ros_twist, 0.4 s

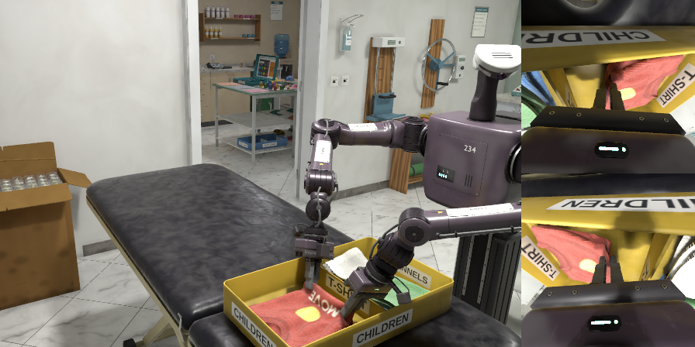R 612 -68 890, 32 34 -89, -94 0 -34, 7. L 614 79 891, 31 -34 -89, 94 0 33, 7. Base. Camera 1341 808 1576, -51 -80 -31, -85 53 2

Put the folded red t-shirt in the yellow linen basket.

right_twist: {linear: {x: -0.024, y: 0.001, z: -0.025}, angular: {x: 0.00, y: 0.15, z: 0.00}}
right_gripper: {position: 0.005}
left_twist: {linear: {x: -0.024, y: 0.001, z: -0.025}, angular: {x: 0.01, y: 0.14, z: 0.00}}
left_gripper: {position: 0.004}
cmd_vel: {linear: {x: 0.000, y: 0.000}, angular: {z: 0.000}}
